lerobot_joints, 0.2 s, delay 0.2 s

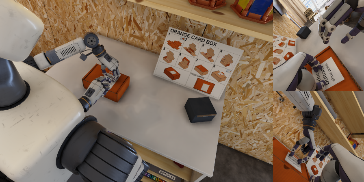R joints 18 7 -81 109 109 90 -113, 429 63 135, 80 -15 -59, 60 8 80, 51, tips 15 14 125, 23 80 125, 6 79 125, -10 40 66, -21 39 59. L joints 39 30 -38 93 73 -81 -46, 530 112 90, 1 0 -100, -12 99 0, 31, tips 15 -24 124, 23 -71 125, 6 -70 125, -10 -41 65, -21 -39 59. Torso joints 690. Base. Camera -32 -313 823, 58 27 -77, 50 -86 8
{"right_j1.pos": 18.4, "right_j2.pos": 6.7, "right_j3.pos": -81.1, "right_j4.pos": 108.6, "right_j5.pos": 109.5, "right_j6.pos": 89.5, "right_j7.pos": -112.6, "right_grip.pos": 53, "right_thumb_x.pos": 14.8, "right_thumb_y.pos": 13.5, "right_thumb_z.pos": 124.7, "right_index_x.pos": 23.3, "right_index_y.pos": 79.6, "right_index_z.pos": 124.9, "right_middle_x.pos": 6.2, "right_middle_y.pos": 79.4, "right_middle_z.pos": 125.4, "right_ring_x.pos": -9.6, "right_ring_y.pos": 40.4, "right_ring_z.pos": 65.8, "right_little_x.pos": -21.3, "right_little_y.pos": 39.0, "right_little_z.pos": 59.3, "left_j1.pos": 38.8, "left_j2.pos": 30.2, "left_j3.pos": -37.9, "left_j4.pos": 92.7, "left_j5.pos": 73.1, "left_j6.pos": -80.6, "left_j7.pos": -46.0, "left_grip.pos": 32, "left_thumb_x.pos": 15.1, "left_thumb_y.pos": -24.1, "left_thumb_z.pos": 123.6, "left_index_x.pos": 23.4, "left_index_y.pos": -70.6, "left_index_z.pos": 125.1, "left_middle_x.pos": 6.0, "left_middle_y.pos": -69.9, "left_middle_z.pos": 124.5, "left_ring_x.pos": -9.7, "left_ring_y.pos": -40.7, "left_ring_z.pos": 64.9, "left_little_x.pos": -20.9, "left_little_y.pos": -39.0, "left_little_z.pos": 58.6, "t1.pos": 690.2, "forward.pos": 0.0, "left.pos": 0.0, "turn_left.pos": 0.0}

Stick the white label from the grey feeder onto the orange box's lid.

{"right_j1.pos": 18.0, "right_j2.pos": 18.0, "right_j3.pos": -78.7, "right_j4.pos": 123.5, "right_j5.pos": 111.9, "right_j6.pos": 89.8, "right_j7.pos": -116.7, "right_grip.pos": 53, "right_thumb_x.pos": 14.9, "right_thumb_y.pos": 13.1, "right_thumb_z.pos": 124.5, "right_index_x.pos": 23.2, "right_index_y.pos": 79.7, "right_index_z.pos": 124.9, "right_middle_x.pos": 6.1, "right_middle_y.pos": 79.4, "right_middle_z.pos": 125.3, "right_ring_x.pos": -9.5, "right_ring_y.pos": 40.1, "right_ring_z.pos": 66.1, "right_little_x.pos": -20.3, "right_little_y.pos": 38.7, "right_little_z.pos": 59.6, "left_j1.pos": 38.7, "left_j2.pos": 30.1, "left_j3.pos": -38.4, "left_j4.pos": 92.0, "left_j5.pos": 72.6, "left_j6.pos": -80.6, "left_j7.pos": -46.4, "left_grip.pos": 35, "left_thumb_x.pos": 15.0, "left_thumb_y.pos": -22.2, "left_thumb_z.pos": 124.6, "left_index_x.pos": 23.4, "left_index_y.pos": -70.5, "left_index_z.pos": 125.6, "left_middle_x.pos": 6.1, "left_middle_y.pos": -70.7, "left_middle_z.pos": 125.3, "left_ring_x.pos": -9.7, "left_ring_y.pos": -40.7, "left_ring_z.pos": 64.9, "left_little_x.pos": -20.6, "left_little_y.pos": -39.1, "left_little_z.pos": 58.7, "t1.pos": 690.6, "forward.pos": 0.0, "left.pos": 0.0, "turn_left.pos": 0.0}
